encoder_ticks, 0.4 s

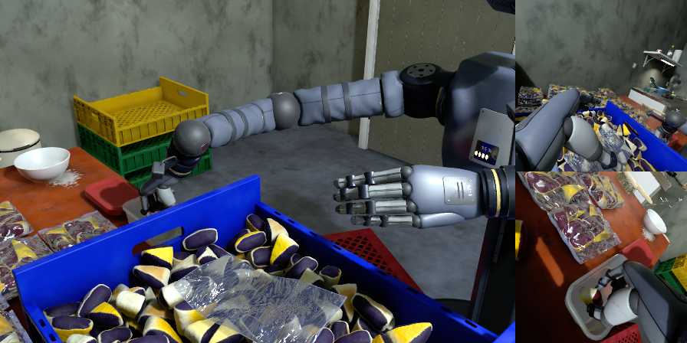R joints 73 49 -64 68 46 -92 78, 640 -463 757, -6 11 -99, 42 -90 -12, 8, tips 21 27 125, 21 66 126, 5 35 74, -9 33 67, -19 35 61. L joints 52 18 -16 106 -118 66 -135, 587 30 1013, 7 -88 -47, -92 12 -37, 96, tips 15 12 123, 21 -106 124, 4 -106 125, -13 -107 122, -28 -104 102. Torso joints 485. Camera 1107 398 1352, -58 -68 -44, -75 66 -1
2881,2607,1316,2827,2566,998,2936,8,21,27,125,21,66,126,5,35,74,-9,33,67,-19,35,61,2634,2249,1868,3249,706,2805,517,96,15,12,123,21,-106,124,4,-106,125,-13,-107,122,-28,-104,102,485

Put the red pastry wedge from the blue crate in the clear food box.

2879,2598,1315,2815,2561,1004,2936,7,21,28,125,21,65,126,5,35,75,-9,33,67,-19,35,60,2634,2249,1868,3248,706,2804,517,96,15,12,123,21,-106,124,4,-106,125,-13,-107,122,-28,-104,102,485
